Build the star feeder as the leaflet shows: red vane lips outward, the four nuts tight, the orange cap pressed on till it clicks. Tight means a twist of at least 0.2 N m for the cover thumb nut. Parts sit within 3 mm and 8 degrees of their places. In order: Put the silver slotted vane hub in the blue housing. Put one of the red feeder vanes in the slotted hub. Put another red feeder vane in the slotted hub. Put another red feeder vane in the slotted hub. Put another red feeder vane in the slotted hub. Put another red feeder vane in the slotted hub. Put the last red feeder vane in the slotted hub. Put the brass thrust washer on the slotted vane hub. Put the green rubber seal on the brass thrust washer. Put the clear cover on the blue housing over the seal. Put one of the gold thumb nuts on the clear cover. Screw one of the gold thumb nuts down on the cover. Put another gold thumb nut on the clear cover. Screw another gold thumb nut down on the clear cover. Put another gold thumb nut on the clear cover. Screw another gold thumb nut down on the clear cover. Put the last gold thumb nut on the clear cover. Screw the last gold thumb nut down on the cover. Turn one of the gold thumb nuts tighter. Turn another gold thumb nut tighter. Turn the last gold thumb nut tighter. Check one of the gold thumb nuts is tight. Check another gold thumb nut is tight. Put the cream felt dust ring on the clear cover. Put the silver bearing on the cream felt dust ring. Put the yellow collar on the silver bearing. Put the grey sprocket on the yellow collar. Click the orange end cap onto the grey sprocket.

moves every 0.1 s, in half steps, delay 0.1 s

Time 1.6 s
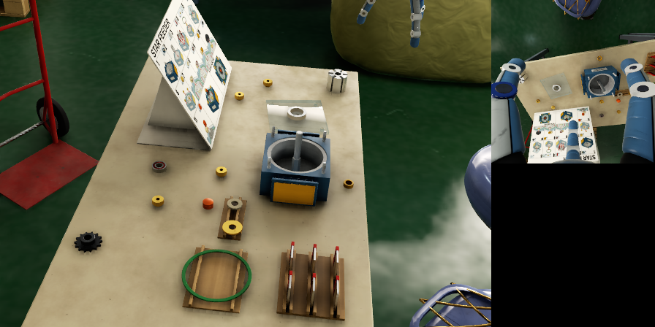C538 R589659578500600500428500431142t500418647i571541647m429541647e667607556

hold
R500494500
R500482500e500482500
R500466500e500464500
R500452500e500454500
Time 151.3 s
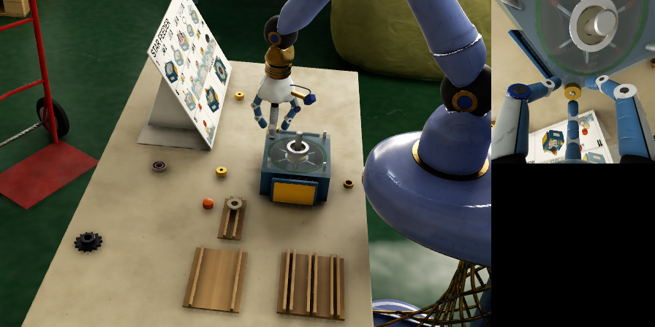C538 R525725570500600501413501450041t500471647i525515646m476514646e571599546

R500500500498378499500
R500500500500378500500
R502500501500378500500
R500500500498378499500t500501500
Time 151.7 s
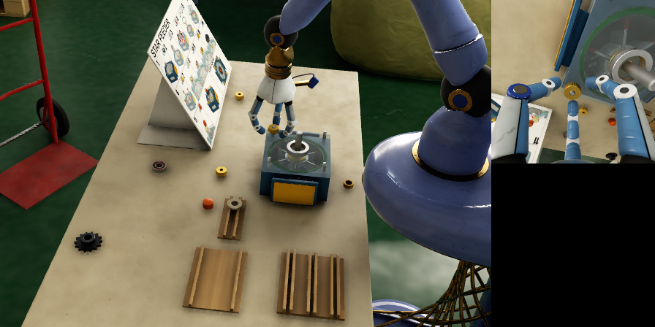C538 R525725570500600501485501401041t500471647i525515646m476514646e574599552

R500500500498378499500t500502500i499499500m501500500
R500498500500378500500t500506498i493496498m507496498
R502498501500410500500t500503500i498499500m502499500
R500500500t500507500i495497500m505497500
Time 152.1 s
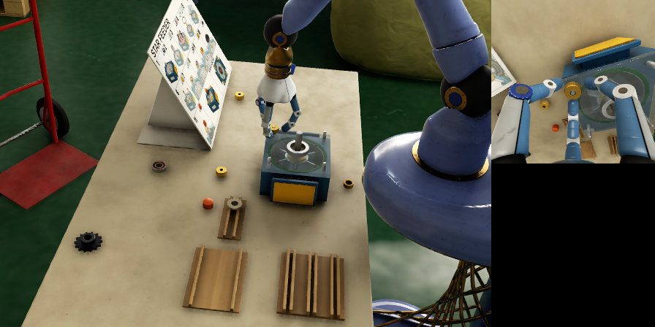C538 R525725570501600501566500425033t500475646i522513646m479512646e577601559

R500502500500522500500t500506501i493496501m507496501
R500500497499578502500t500506498i492495497m508495497
R501500498499610502500t500500499i499499500m500500501
R502500501500622500500t500506498i495498498m504497498
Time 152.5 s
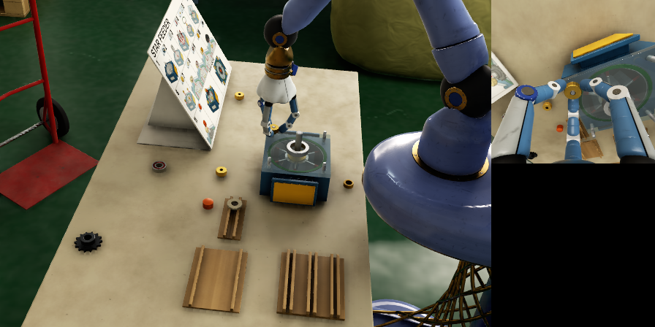C538 R525725569500600500544500410024t500479647i517509646m484510646e577601559

R500498500501622498500t500514495i486493494m513492494
R500500500500622500500t500519491i478488487m522486486
R500500500502622501500t500519490i478487486m523485485e482496460
R501498498500624500500i478488486
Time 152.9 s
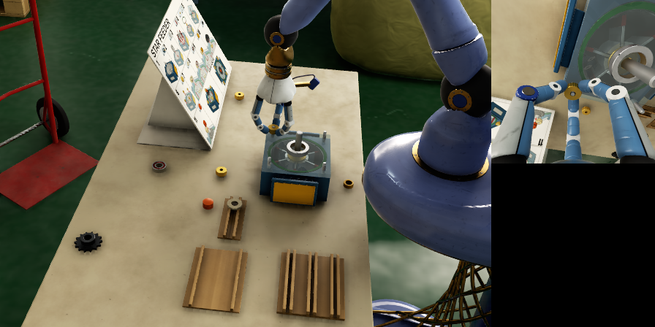C538 R525725570500600500458500409020t500482646i515509645m484510646e574600552

R500498497500624500500t500518491
R500500500500622500500
R500500500500624500500
R500498500500622500500
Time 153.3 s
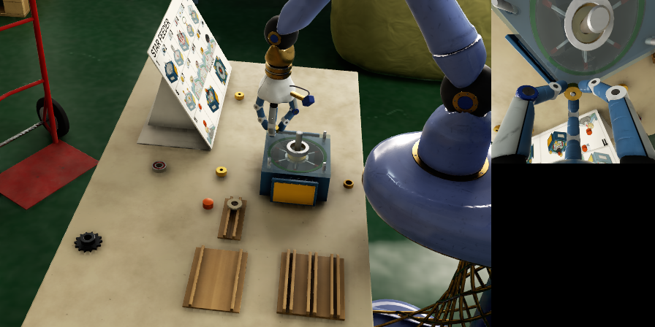C538 R525725570500600500403500477020t500482646i515509645m484510646e570599545

R501500498500624500500
R501500498501624498500
R501500498501622498500
R501500498500622500500
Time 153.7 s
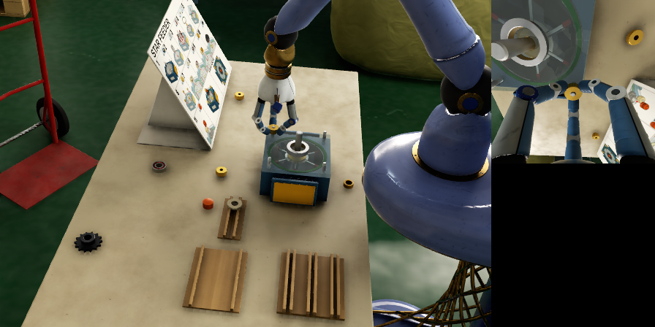C538 R525725570501600500421500562020t500482646i515509645m484510646e567600538

R501500498500624500500
R501500498500624500500e479510460
R501500498500622500500
R501500498500622500500
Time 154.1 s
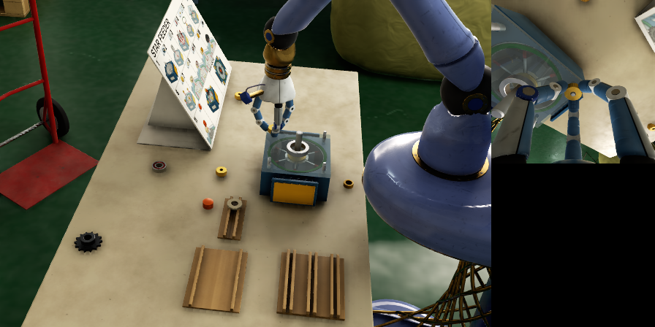C538 R525725570500600500499500600020t500482646i515509645m484510646e563602531

R503500497501622498500
R503500497501622498500
R501500498500624500500
R501500498500622500500
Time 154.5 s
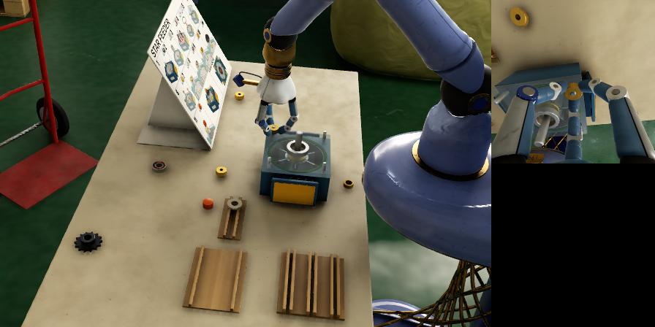C538 R525725570500600500577499563020t500482646i516509645m485510646e559605523

R501502498501624498500
R501502498501624498500
R503502497500622500500e479532458
R503502497498622499500i477489486m521484486
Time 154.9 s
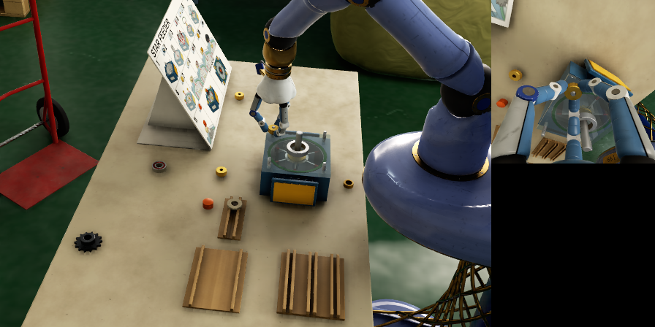C538 R525725570500600501598500478020t500482646i516508645m485510646e555609516

R501502498498592499500
R501502498500544497500
hold
R501502498500500500500
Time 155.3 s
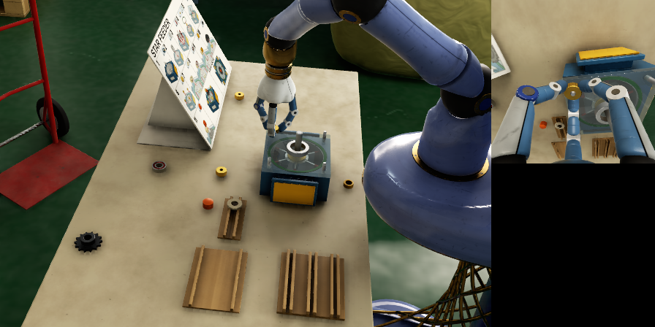C538 R525725570501600500573500432020t500482646i516508645m485510646e552614510

hold
Rt500517492m519485487
Rt500508497i489495495m510493495
R501500498498494499500t500500499i500500501m501500500
R501500498498466499500t500499500i501500500m499501500
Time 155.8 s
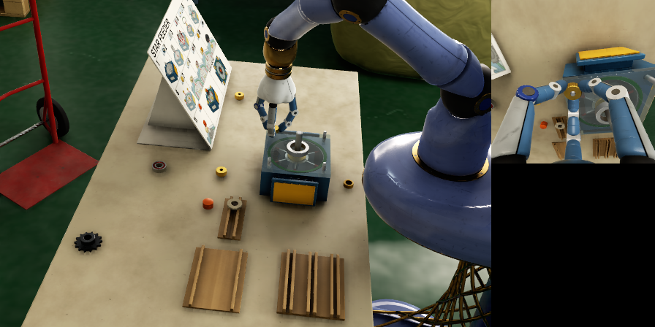C538 R525725570500600501573500432020t500481646i516508645m485509646e552614510

R501502498500426500500t500499500i501501500m499501500
R501502498500398500500t500499499i501501499m499501499
R501500498500386500500t500498499i502501499m498502499
R500498500500384500500t500493500i507504500m493504500
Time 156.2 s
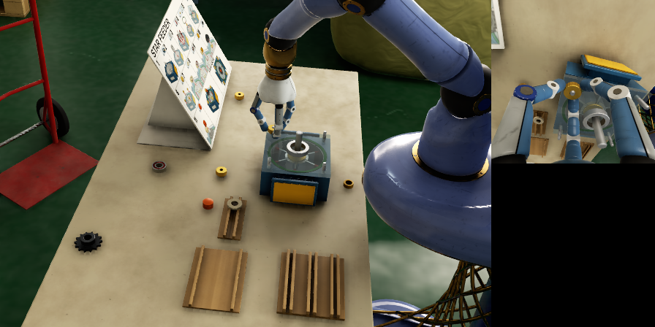C538 R525726570501600500596499471025t500478647i518510646m483510646e554611514

R500498500499384502500i507504501
R500498500499384502500m495502501
R500500500500384500500t500499500i502501500
R500498500500384500500m498500500
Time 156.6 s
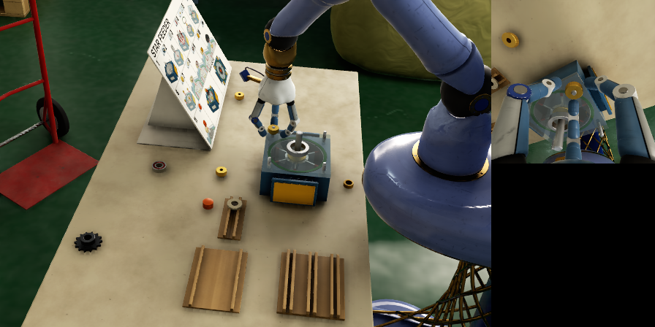C538 R525725570501600500585499552039t500472647i525514646m477514646e558606521

R499498502500384500500m499500500
R500498503499386502500
R500500500499386502500
R500500500500384500500
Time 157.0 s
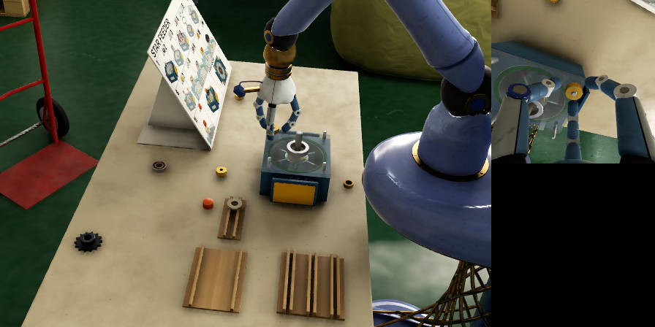C538 R525725570500600501518499598041t500472646i525514646m476514646e562602529

R500498500500384500500
R500498500498386499500
R500500500498386499500
R500500500500386500500
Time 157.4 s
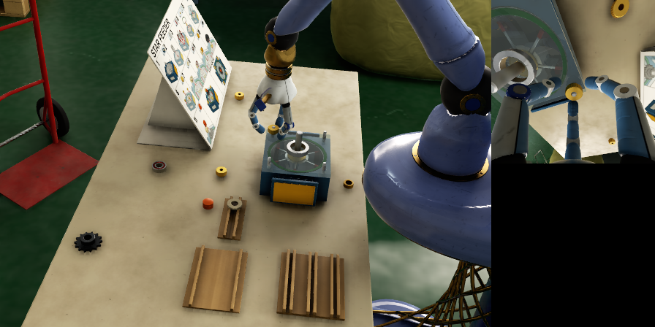C538 R525725570500600501438500578041t500472646i525514646m476514646e566600536

R502500501500384500500
R502498501500384500500e512496526
R499498502498386499500
R498500499498386499500
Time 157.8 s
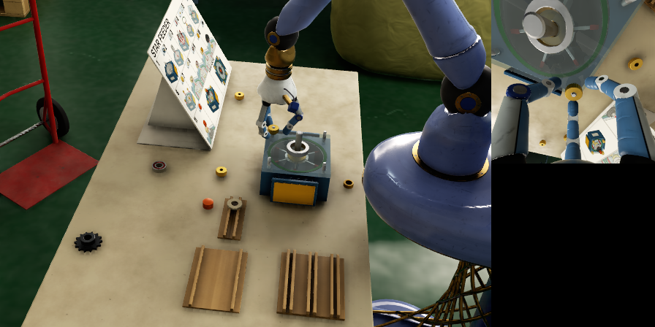C538 R525725570500600501400500495041t500472646i525514646m476514646e569599543

R500500500500386500500
R500500500500384500500t500504500i496498500m503498500
R500500500500386500500
R500500500500416500500t500509500i492496500m508496500
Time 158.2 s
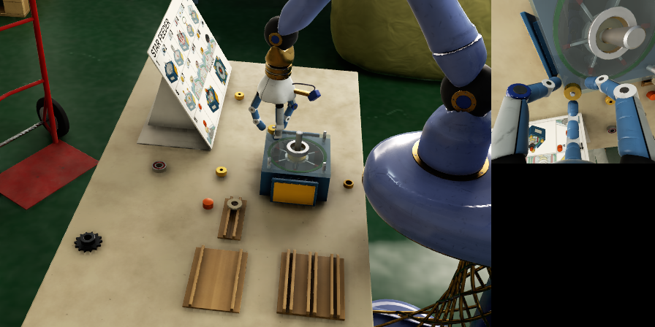C538 R525725570501600501429501429039t500473646i524514646m476514646e572599548

R502500501500462500500t500512500i490495500m510495500
Ri491495500m510495500
Rt500509495i489494494m512493493
Rt500520487i476486482m526484481
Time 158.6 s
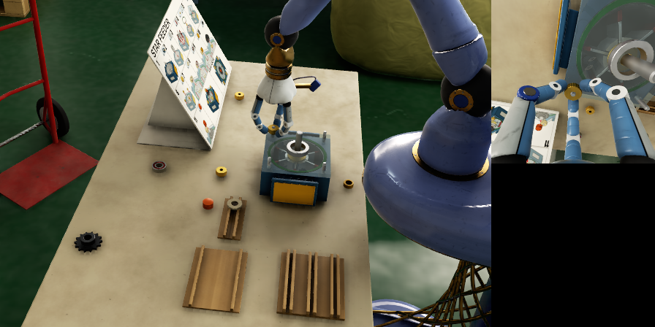C538 R525725570500600501461501408023t500481648i517510647m483511648e573599551

Rt500530478i465480468m536478466
Rt500524486i472484479m530482477
R498498499500530500500t500520488i476488484m526483481
R498498499500576500500t500520489m525482481
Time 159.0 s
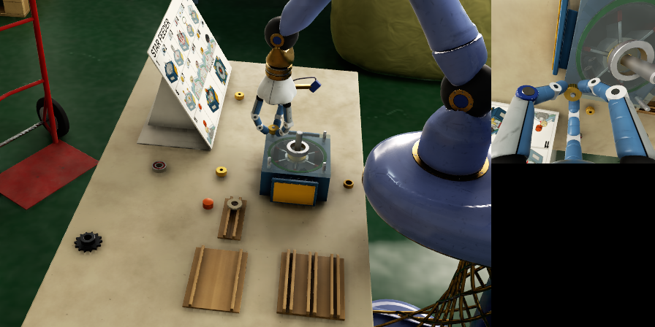C538 R525726570500600501458501409020t500483645i515507645m485511646e573600550

R500498500500606500500i475490484
R500498500500614500500t500524486i472488480m528479477
R500498500500614500500t500526483i469486476m531478473
R500498500500616500500t500529481i466484473m534476469
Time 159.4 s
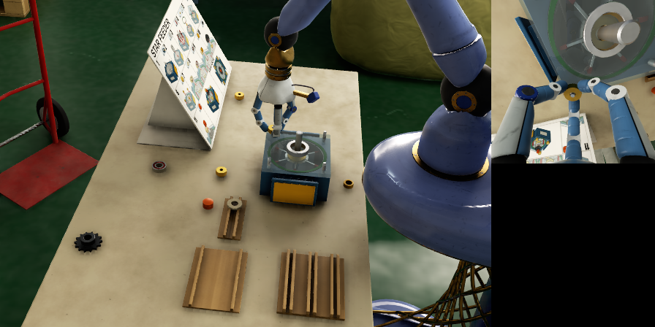C538 R525726570501600500412501452020t500482645i515507645m484511646e571599546

R500498500500616500500
R500498500500616500500
R502498501500616500500t500528482e485504463
R503498500500616500500
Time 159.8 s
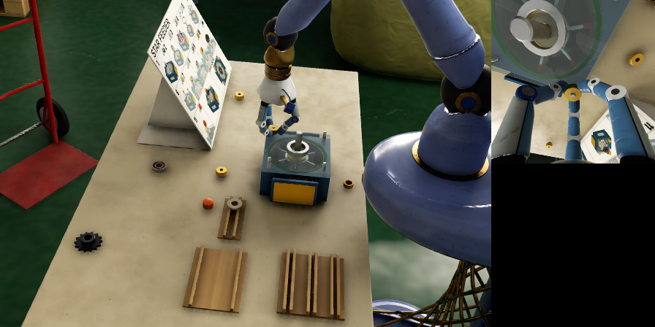C538 R525726570501600500406501534019t500483645i515507645m484511646e567600540

R503498500500616500500i466485473m533475469
R503498500500614500500
R503498500500614500500
R504498498501616498500
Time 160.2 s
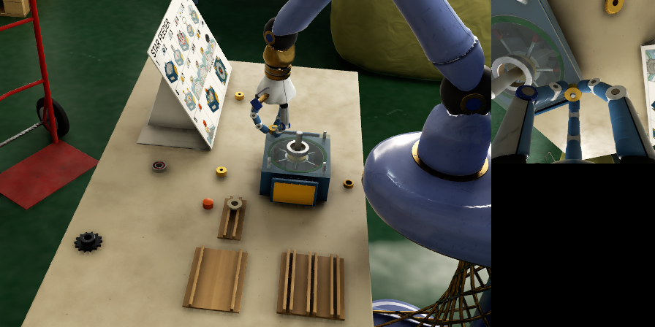C538 R525726570500600500463500593019t500483645i515508645m484511646e564601533

R504498498501616498500
R504498498500616500500m533474468
R505498497500616500500
R505500497500614500500
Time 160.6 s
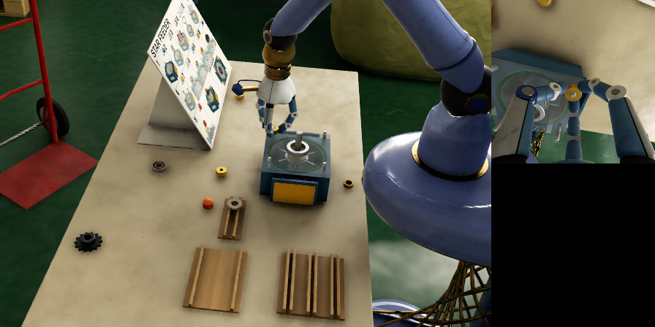C538 R525726570500600500545500589019t500483645i515508645m484511646e560604526

R504500495501614498500
R504498495500616497500i465486473m533473468e479522458
R504500495498616499500
R504500495500616500500
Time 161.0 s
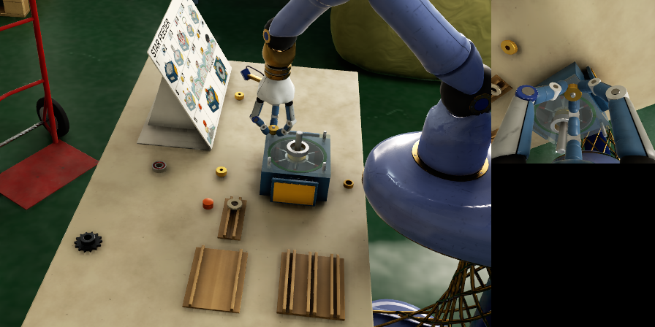C538 R525726571501600500597499526019t500483645i515508645m484510646e556608519

R504500495501614498500
R502500494501616498500i469480474m535480469
R501498493498586499500i474477475m538484469
R501498493498542499500i476475476m540486469
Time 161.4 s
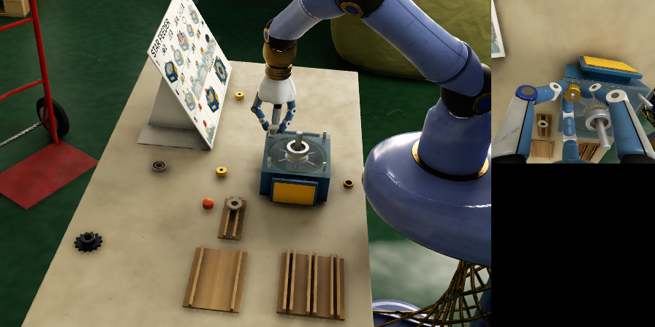C538 R525726571500600501579500438020t500483645i508514644m480502645e552614511

hold
Ri475475476m540486469
R500500500500500500500
Rt499528482i475474475m540487469
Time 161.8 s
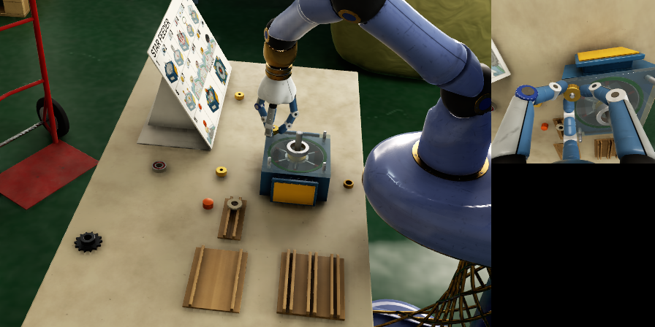C538 R525726571500600501572500430019t500483645i510513644m481503645e552614510

hold
Rt499528482i475473475m540487469
hold
Rt499517492i484484488m524490486
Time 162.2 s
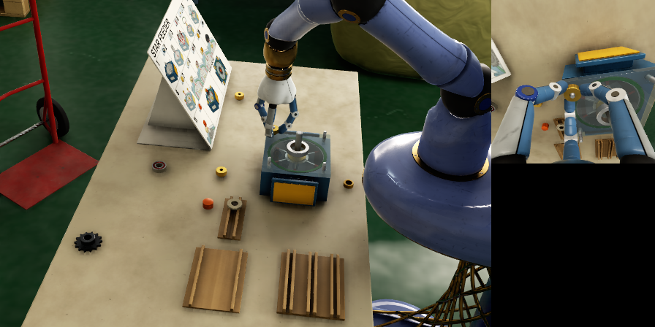C538 R525726571500600501571500430019t500483645i511512644m481505645e552614510

R501500498t500502499i497499499m502498499
Rt500499500i499501500m499499500
Rt500499500i500501500m498500500
R500500500t500499499i500501499
Rt500498499i501501499m498501499
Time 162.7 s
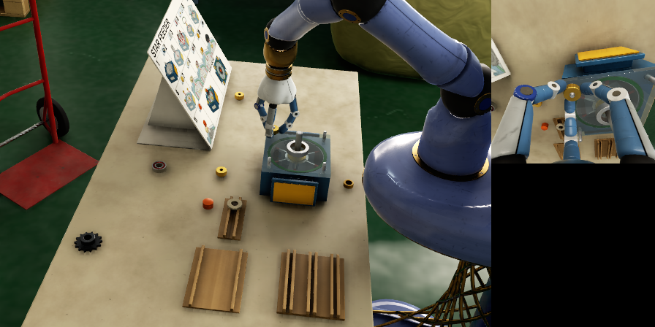C538 R525726571500600501572500430025t500480646i513513645m479506646e552614510

Ri501501499
Ri501501500
R501490498t500501500i500501500
R500470497500498500500t500499501i504500501m500502501
R501454496t500498501i505499501m501504501
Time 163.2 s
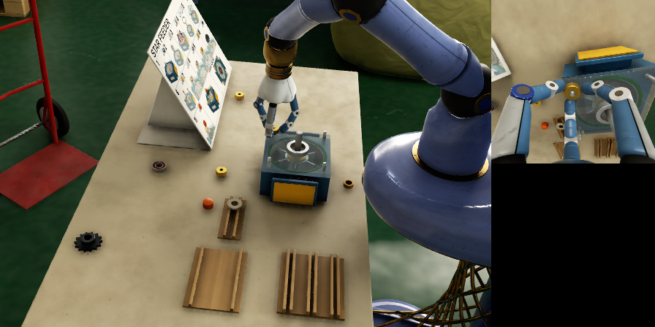C538 R525724570500600501572500430027t500478645i514514645m477507645e552614510

R500446497t500498501i505499501
R500454500t500498501i504499501m501503501
R500474500m500502501
hold
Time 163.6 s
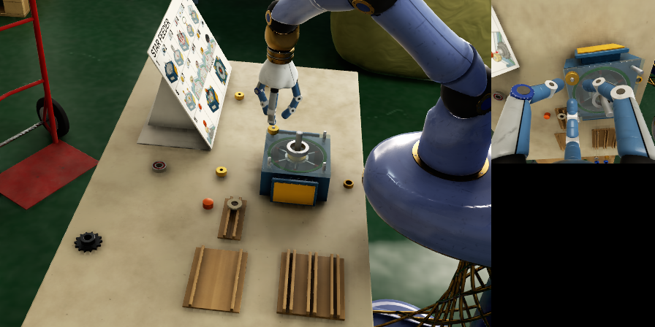C538 R525715570500600501572501431032t500476646i520513646m478511646e557609508

R500500500498500499500i501500501m500501500
Rt500499500
hold
B499497500
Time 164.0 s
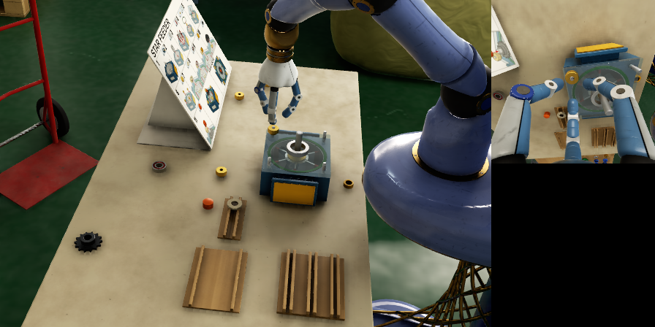C538 R525714570501600500572500431034t500475646i521513647m478512647e557608508

B497489500
B494477500
B492467500
B491463500
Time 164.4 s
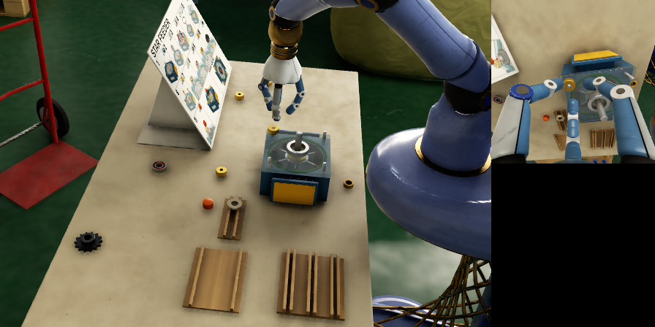C538 R529714575501600500572500431034t500475646i521513647m478512647e560609512

B492465500
B493473500
B496485500
hold
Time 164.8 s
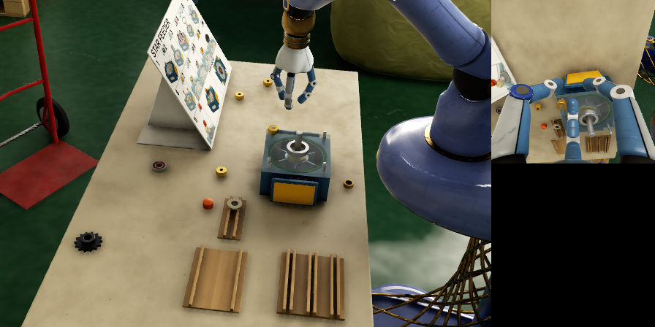C538 R536714587501600500572500431034t500475646i521513647m478512647e567609524

hold
hold
hold
hold
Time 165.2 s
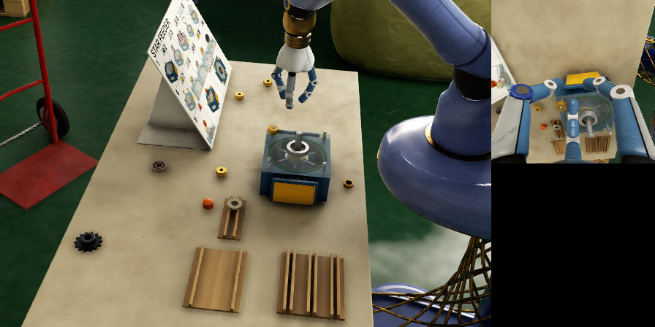C538 R536714587501600500572500431034t500475646i521513647m478512647e568609525

R500500500
hold
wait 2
R499488520500484500500t500496500i504502500m496502500
R495480543500464500500t500495500i505502500m496503500
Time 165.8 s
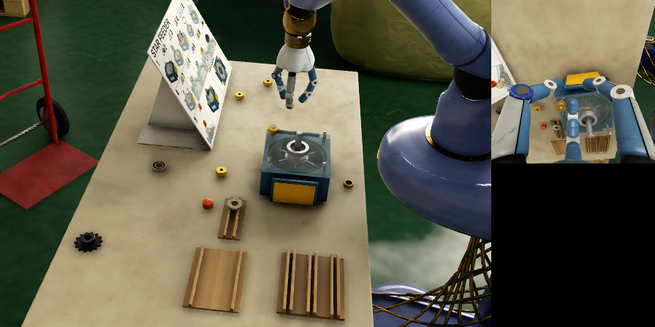C538 R536714587501600500573500432034t500475646i521513647m478512647e568608527

R488488572500438500500
R486504589499418502500
R486516596499406502500
R488524593500400503500
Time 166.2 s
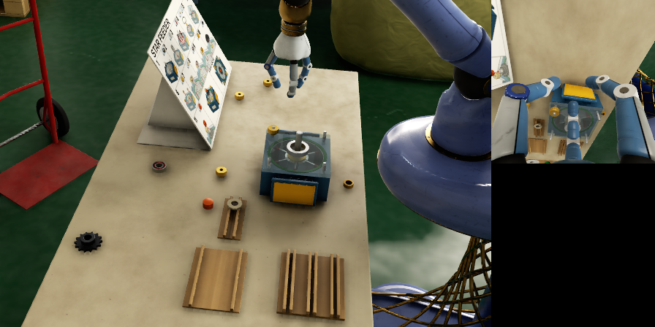C538 R534713600501600500594499465043t500470646i526515647m475515647e566609538

R488528587500398503500
R487530582500398503500
R489532580500396503500
R487534579500396503500
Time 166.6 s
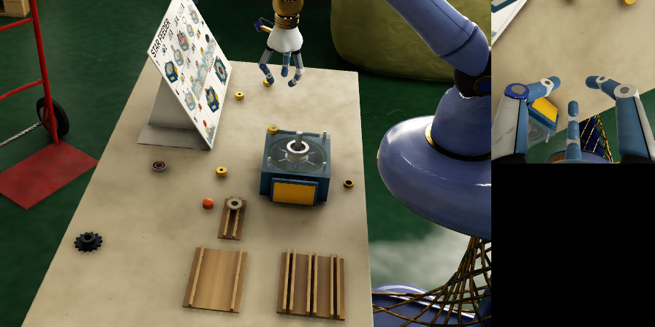C538 R532718619501600499593499537044t500470646i526515647m474515647e563614557

R487534579500398503500
R489534580500398503500
R489536583500396503500
R488538587500398503500
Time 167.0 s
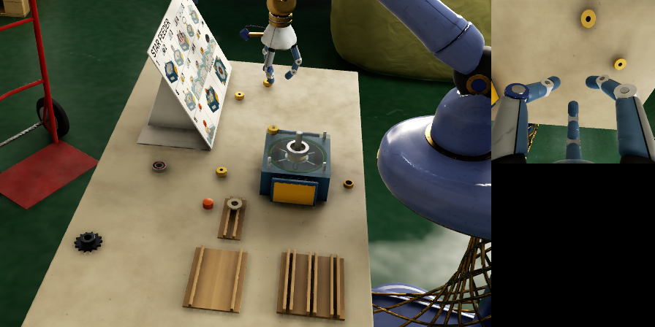C538 R529726636502600499542500591044t500470646i526515647m474515647e563622574

R486542589500404503500
R488542585500414503500
R492540564502436504500
R495534543503458503500
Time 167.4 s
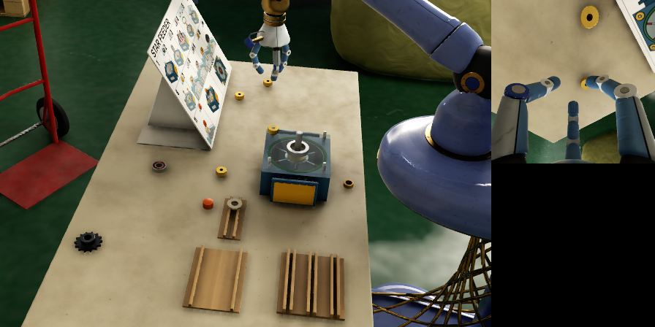C538 R527734654502600499474501597044t500470646i526515647m474515647e566638591

R496520520502478501500
hold
hold
hold
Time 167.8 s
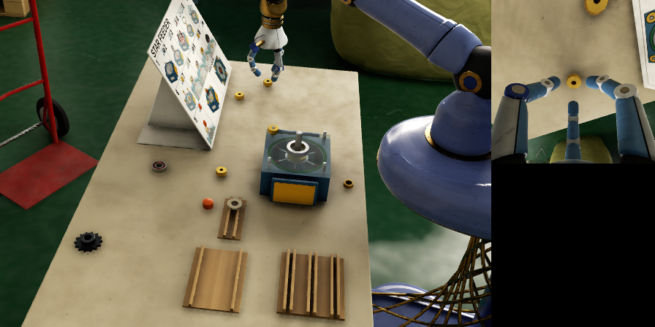C538 R526739659501600500455501590044t500470646i526515647m474515647e567645596

R498514499
R496528499502500501500t500502500i497499500m502498500
R496534499i496498499m504498499
R498530499t500509498i488493496m511493496
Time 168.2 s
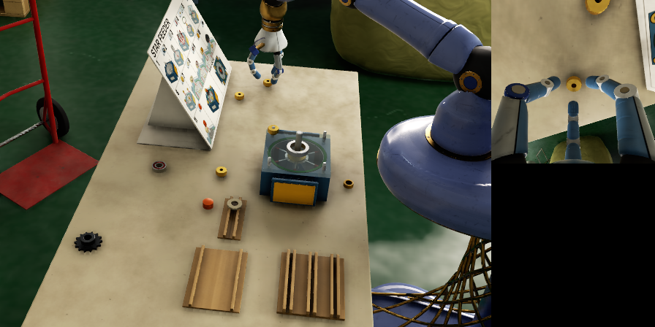C538 R526742659500600500456500590042t500471646i525514647m475514647e567648597

R500518500t500502500i497498499m502499499
Ri502501501m498501501
Rt500497501m495503502
Rt500501500i500500501m500500501
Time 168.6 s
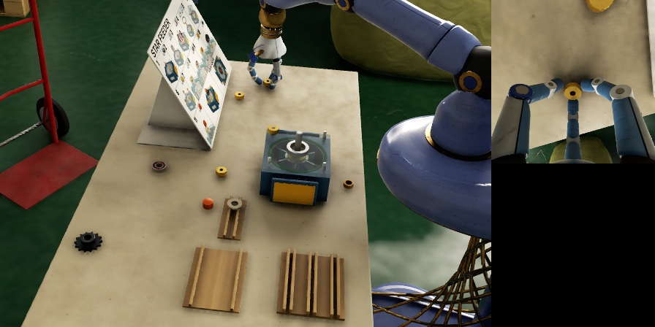C538 R526746659500600500456500590032t500474646i520511645m479512645e567649597

Rt500508500i493496500m506496500
Rt500502500i498499500m501499500
Rt500507497i490494495m509495496
Rt500503500i497498500m503499500
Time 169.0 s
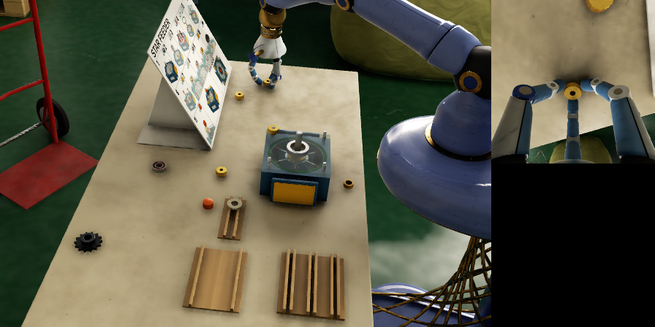C538 R526746659500600500456500590027t500479646i518510646m481511646e567649597

Rm502499501
Rt500503499i495497498m505497498
Rt500510494i485492491m515491491
Rt500516491i478488485m522487486
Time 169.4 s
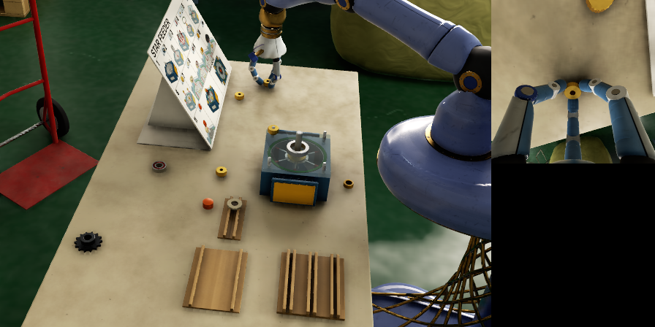C538 R526745659500600501456500590023t500480646i516509646m483510646e567649597

Ri480489487m520489487
Rm520489488
hold
hold
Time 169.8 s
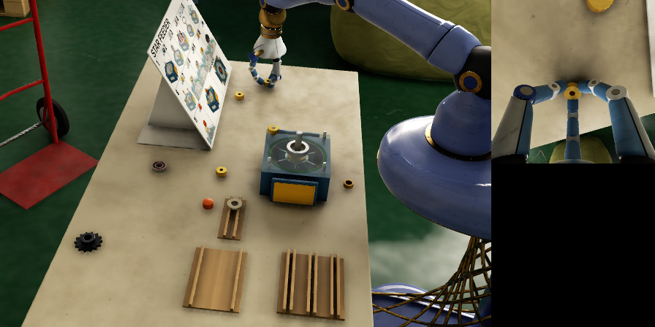C538 R526746659500600500456500590020t500481645i515508645m484509645e567649597

R504476490500488500500
R507452474500470500500e497442473
R514436441500444500500e503404457
R519432414500420500500
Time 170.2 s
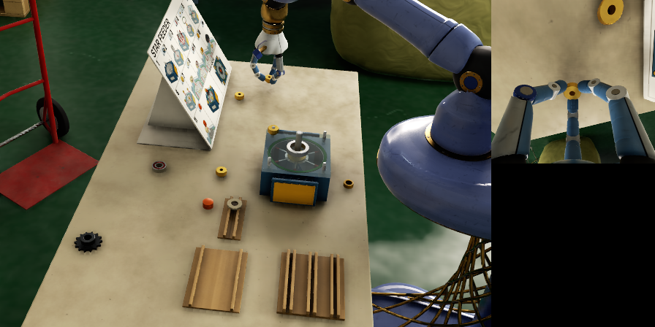C538 R527739656500600501443499582020t500481645i515508645m484509645e566643595

R525434398498402499500
R526442393500394497500
R525450395500390497500
R523454398498388496500
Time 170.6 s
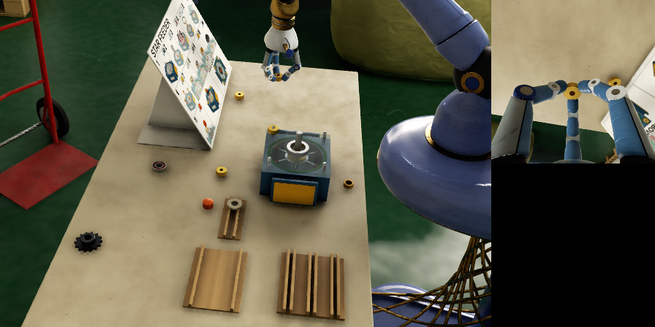C538 R532726632499600502401499516020t500481645i515508645m484509645e575614581

R523458401497388497500
R522462405497390497500
R522464408497390497500
R521466409500390497500
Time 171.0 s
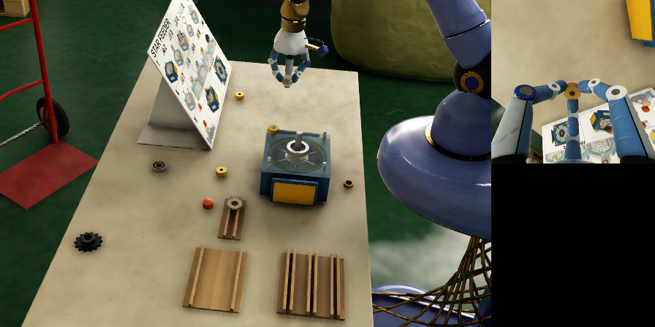C538 R536718614500600501414500449020t500481645i515508645m484509645e583604575

R521468409500390497500
R522470408498390499500
R520474406497390497500
R519476405497392497500
